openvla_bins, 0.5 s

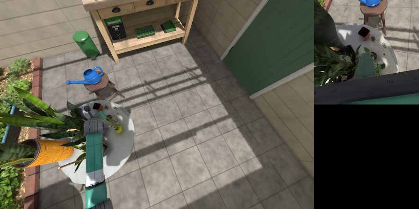R -402 72 701, -44 -18 88, 74 -63 25, 0. Camera 1527, 0 -36 -93

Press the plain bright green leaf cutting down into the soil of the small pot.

128 127 129 128 128 128 1
